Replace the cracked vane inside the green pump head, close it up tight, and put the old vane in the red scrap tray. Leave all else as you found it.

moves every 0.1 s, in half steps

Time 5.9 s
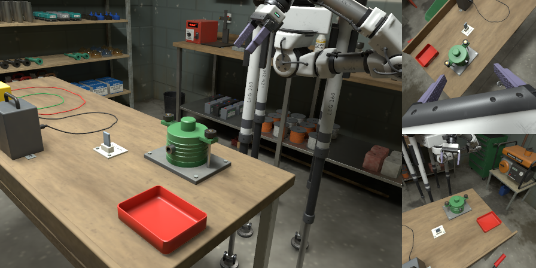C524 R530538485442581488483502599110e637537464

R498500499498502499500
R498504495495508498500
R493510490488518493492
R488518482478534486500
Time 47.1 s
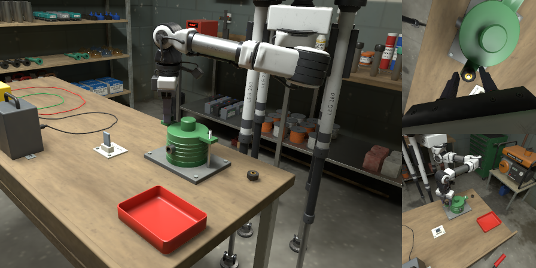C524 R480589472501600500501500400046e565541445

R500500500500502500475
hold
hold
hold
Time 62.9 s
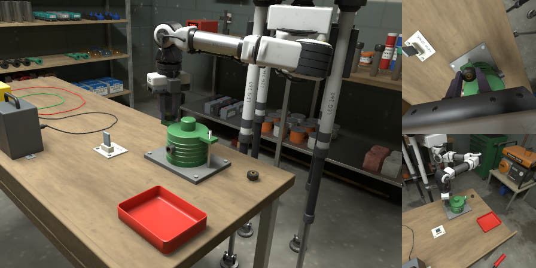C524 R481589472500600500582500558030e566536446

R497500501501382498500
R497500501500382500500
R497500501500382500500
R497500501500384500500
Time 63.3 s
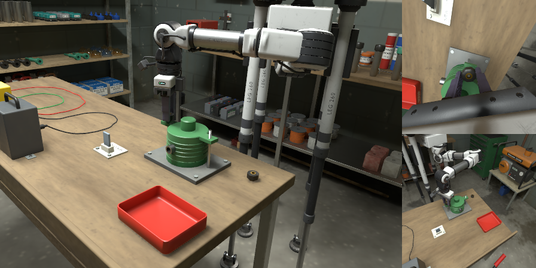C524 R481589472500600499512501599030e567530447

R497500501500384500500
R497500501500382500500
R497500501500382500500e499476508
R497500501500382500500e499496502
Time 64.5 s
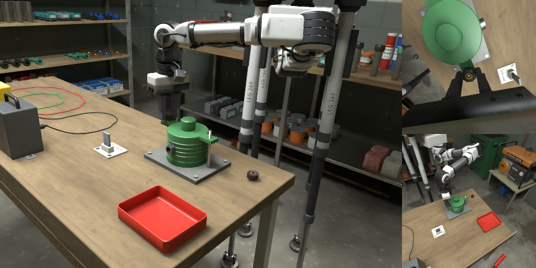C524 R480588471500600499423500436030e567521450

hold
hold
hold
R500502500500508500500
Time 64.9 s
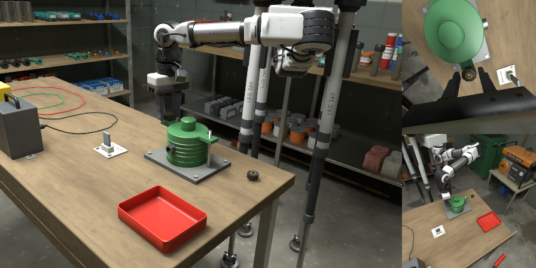C524 R480588472500600500424500435041e567521450

R500500500500546500500
R500500500500588500500
R499500497500612500500
R501500498500616500500
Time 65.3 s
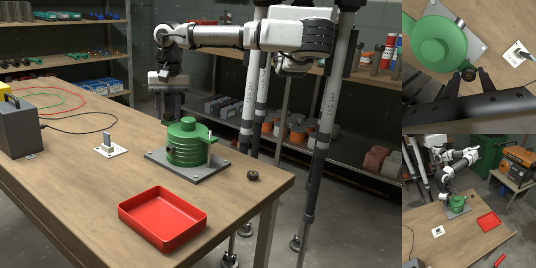C524 R480588472500600500400500491041e567525449

R500500500500618500500e496536489
R500500500500618500500
R500500500500618500500
R500500500500616500500
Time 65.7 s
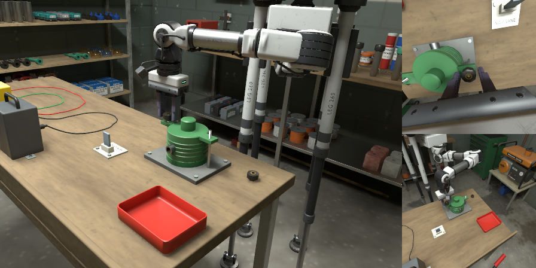C524 R480588472500600500427501568041e566531447

R500500500500616500500
R500500500500618500500
R500500500500618500500
R500500500500618500500
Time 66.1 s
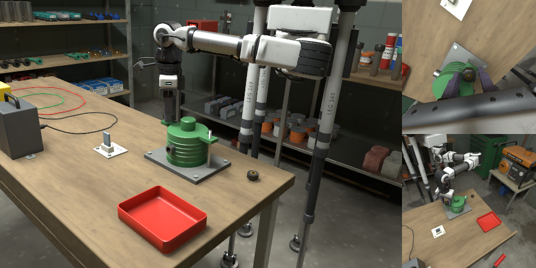C524 R480588472500600499501501600041e566536446

R501500498500616500500
R500500500500616500500
R500500500500618500500e497524497
R500500500500618500500
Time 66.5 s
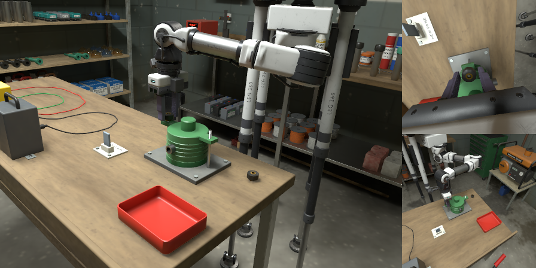C524 R480588472500600499575500567041e565540445

R500500500501618498500
R501500498501618498500
R498500499500616500500
R500500500500616500500e502490501
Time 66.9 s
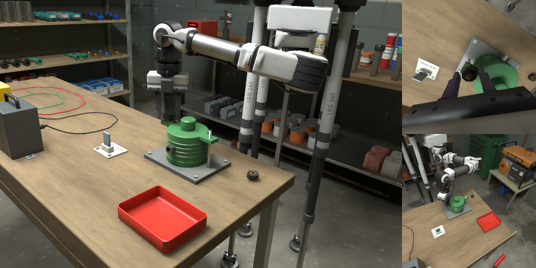C524 R480588472500600499599500490041e564543445

R500500500500618500500
R501500498500618500500
R500500500500616500500
R500500500500616500500
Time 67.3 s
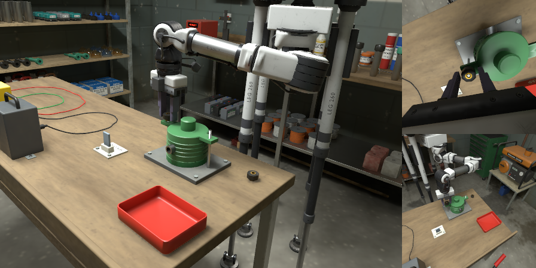C524 R480588472500600499559499420041e565543445

R500500500500618500500
R500500500500610500500
R500500500500572500500
hold
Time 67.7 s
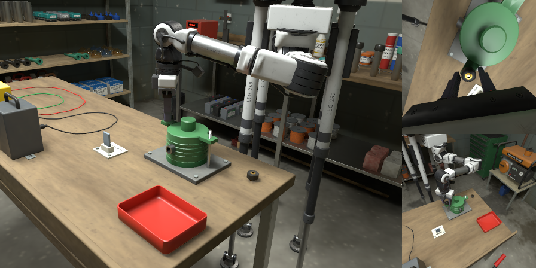C524 R480588472500600500500500400041e564546445

hold
R500500500500500500480
hold
hold
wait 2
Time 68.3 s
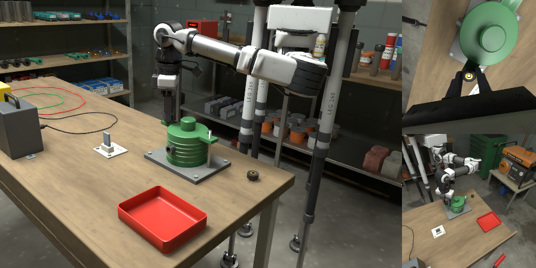C524 R480588472500600500500500400030e564546445

hold
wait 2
R501500498500454500500
R501500498500406500500
R501500498500384500500
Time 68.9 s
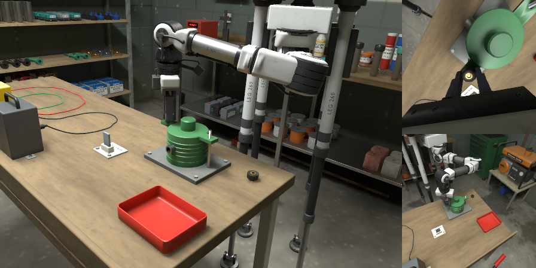C524 R480588472500600500530500405030e565545445

R500500500500382500500
R500500500500382500500
R500500500500382500500
R500500500500382500500
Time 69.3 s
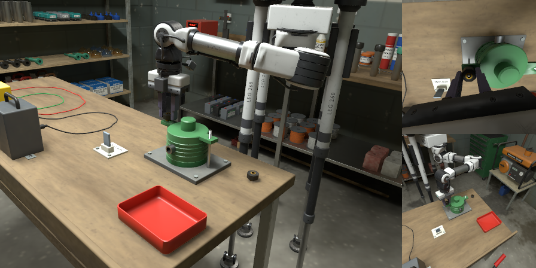C524 R480588472500600499591500458030e565541445

R500500500500382500500
R500500500500382500500e501486503
R500500500500382500500
R499500502500382500500
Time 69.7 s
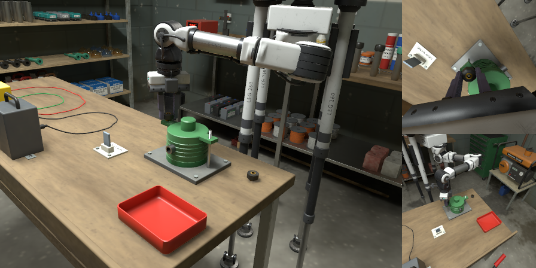C524 R480588472500600499592500540030e566537446

R499500502500384500500
R497500501500384500500
R497500501500382500500
R497500501500382500500
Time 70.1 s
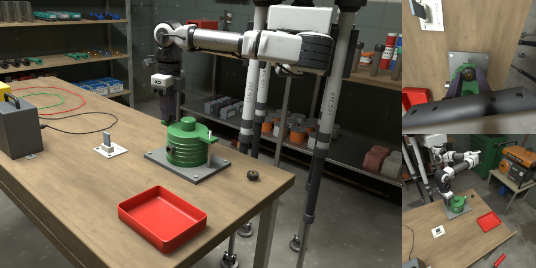C524 R481588472500600499532500595030e566532447

R497500501500382500500
R497502501500382500500
R497502501500384500500
R497502501500384500500e501476507
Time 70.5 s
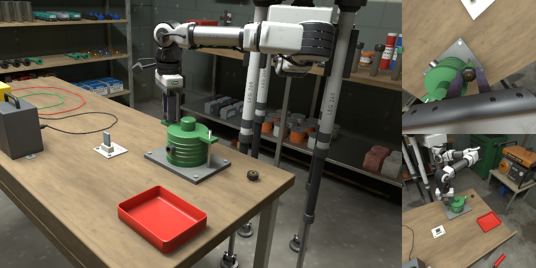C524 R481588471501600499452501588030e567526448

R497502501500382500500e500484504
R497502501500382500500e498504499
R497502501500382500500
R497502501500382500500e498504499
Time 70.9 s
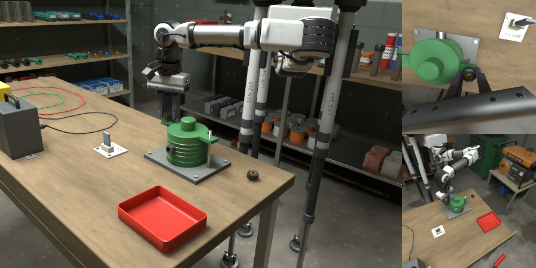C524 R481588471500600500403500523030e567524449

R497502501500382500500e499508497
R497502501500384500500
R499502502498392499511
R499502502500428500500
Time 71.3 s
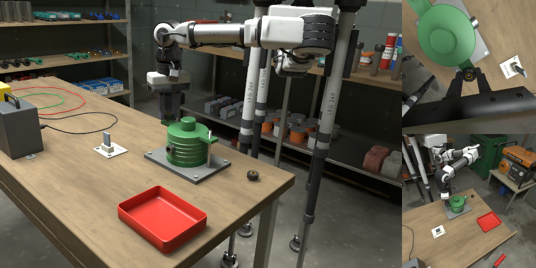C524 R480588471500600499416500445030e567522450

hold
hold
R500500500500508500500
R500500500500546500500e497522492
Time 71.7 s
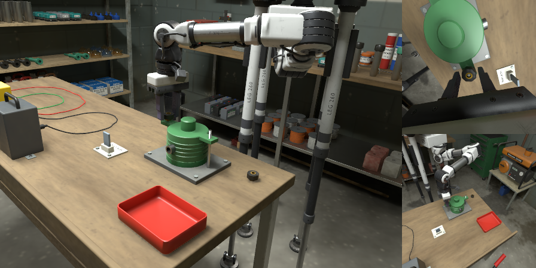C524 R480588472500600500423500436041e567521450

R500500500500586500500
R499500497500610500500
R501498498500614500500
R500498500500616500500
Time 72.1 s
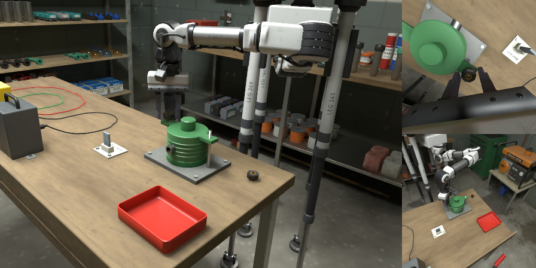C524 R480588472500600500400500500041e567527448

R500500500500616500500
R500502500500614500500
R500500500500614500500
R500500500500616500500
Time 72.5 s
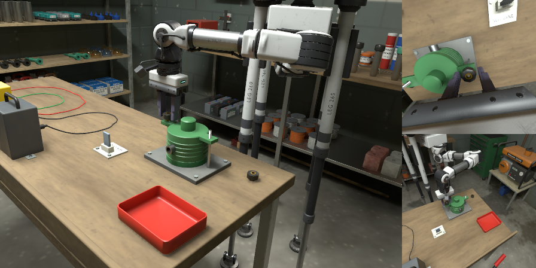C524 R480588472501600500431501573041e566532447

R501500498500616500500
R500500500500614500500
R500500500500614500500
R500500500502616501500e495530496
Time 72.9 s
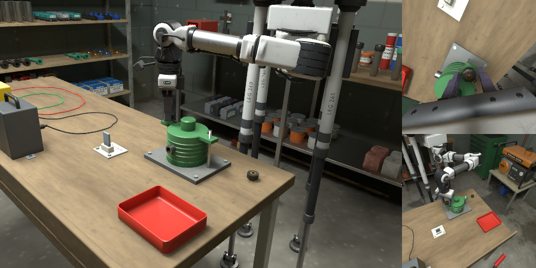C524 R480588472501600499506501600041e565537446

R500500500502616501500
R501500498500614500500
R500500500500614500500
R500500500500614500500
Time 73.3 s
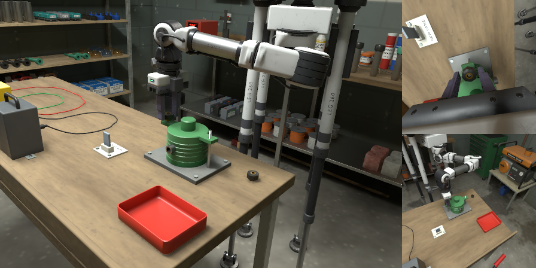C524 R480588472500600500577500564041e565541445

R500500500500616500500
R500500500500616500500e500498500
R500500500500616500500e504482502
R501500498500614500500
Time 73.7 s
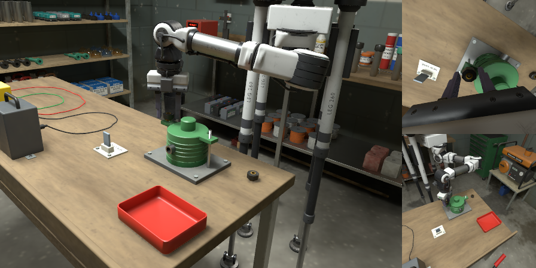C524 R480588472500600500599500487041e565541445

R500500500500606500500
R500500500500570500500
hold
hold
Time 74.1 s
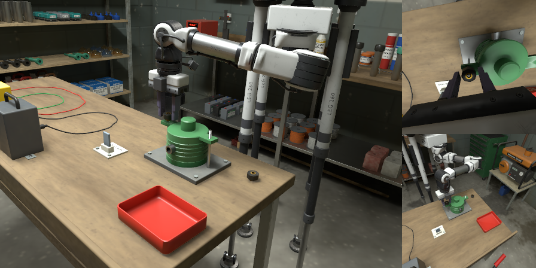C524 R480588472500600500580499440041e565542445

R500500500500500500480
hold
hold
hold
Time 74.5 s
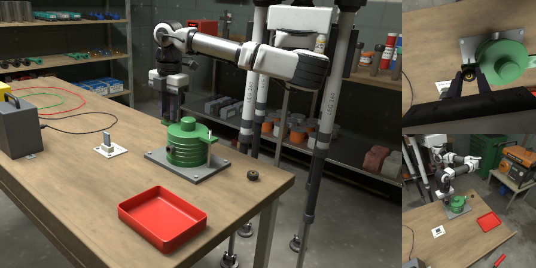C524 R480588472500600500580499440029e565542445

hold
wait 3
R500500500500456500500
R500500500500412500500
R500500500500392500500
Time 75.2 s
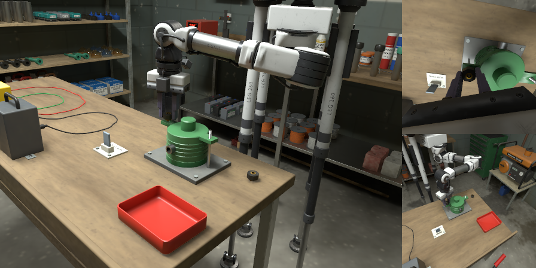C524 R480588472500600499597500475029e565541445

R500500500500392500500
R500500500500390500500
R500500500500390500500e501486503
R499500502500390500500
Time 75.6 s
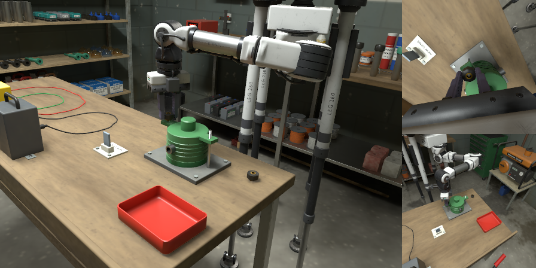C524 R480588472500600500587500550029e566537446

R497500501500390500500
R497500501500390500500
R497500501500390500500
R497500501500390500500
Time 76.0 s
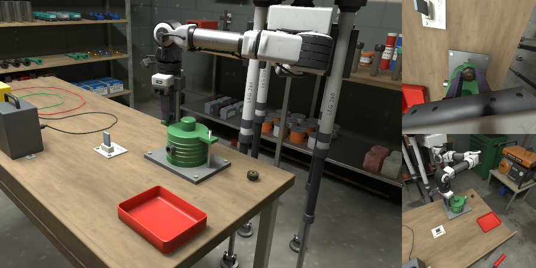C524 R481588472501600500526500596029e566533447

R497500501500390500500
R497500501500390500500
R497500501500390500500e499478506
R497498501500390500500
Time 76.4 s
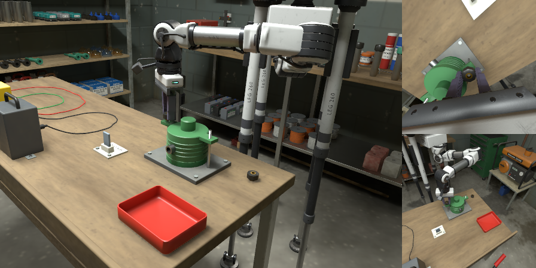C524 R481588472501600500451500587029e567527448

R497498501498390499500
R497498501498392499500e499478508
R497496501498392499500e498502499
R497496501500390500500
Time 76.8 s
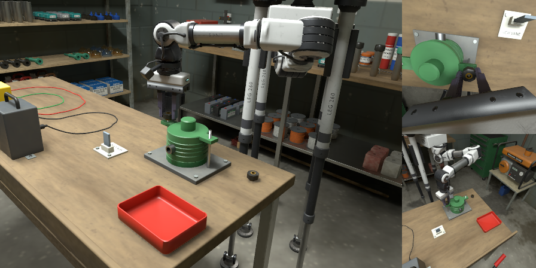C524 R481588472501600500404501528029e567524449

R497496501500396500500e500498500
R499498502500432500500
hold
R500500500
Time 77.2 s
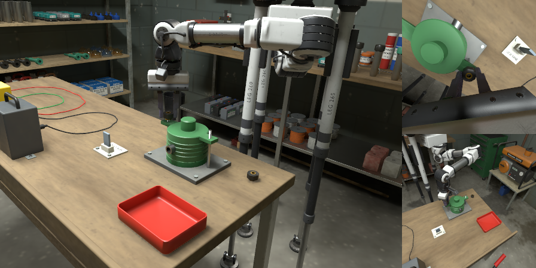C524 R480587472500600500401500488029e567524449

R500500500500500500490
hold
hold
R500492500
R500484500
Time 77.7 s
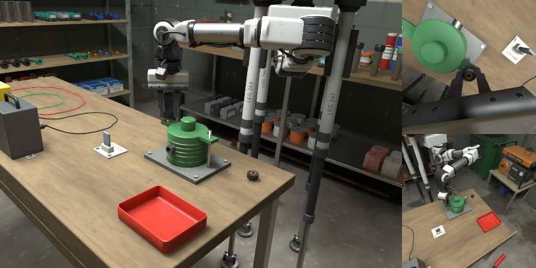C524 R480586472500600500401500488029e567523449

R500468500
R499458502500502500500
R497456507500510500500
R494464519500524500500e488496503
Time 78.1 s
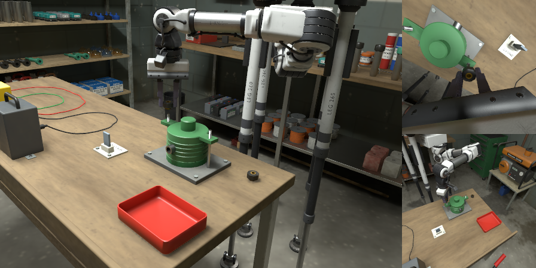C524 R480578473500600500400500493029e567520450

R487484540498546499500
R481508559500566500500
R475534572500584500500
R473552576502596501500
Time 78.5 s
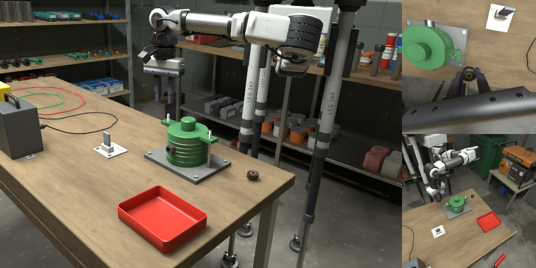C524 R475581485501600499409501542029e560523451

R475570572500602500500
R477580562500604500500
R482590551502600501500
R484592541502590501500
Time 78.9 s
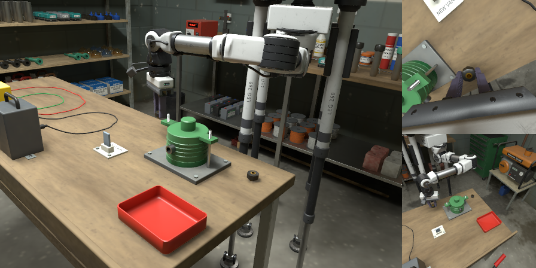C524 R471599497501600500460501592029e548535451

R489588530502572501500
R493578521500552500500
R497562512499528502500e489542500
R498544505499512502500e496528498
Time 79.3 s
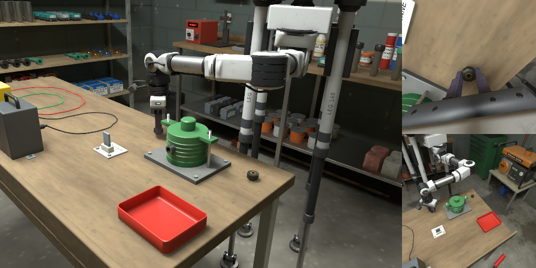C524 R470614501500600499491501600029e543545452

R499524502e498518499
R500510500500500500517e497506501
hold
hold
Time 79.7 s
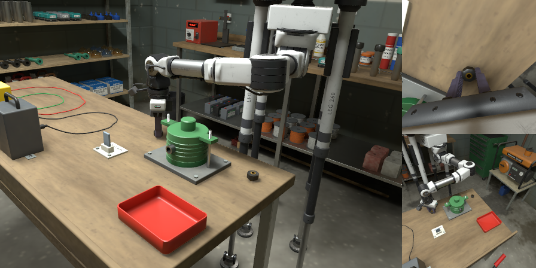C524 R470615501500600499492501600029e543547452

hold
hold
hold
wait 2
R501500498
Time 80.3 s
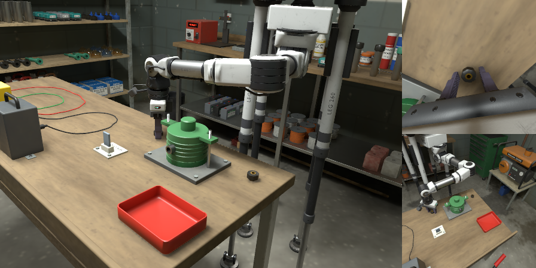C524 R470616501500600499491501600046e543547451

hold
hold
R500492500
R500480500
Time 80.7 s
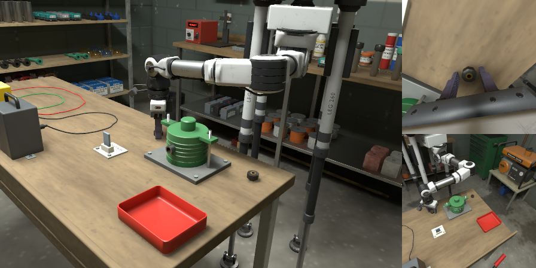C524 R470615501500600499491501600046e543547451

R500460500499498502500
R501442498497494503503
R500420496494490508500
R501406494490484513506
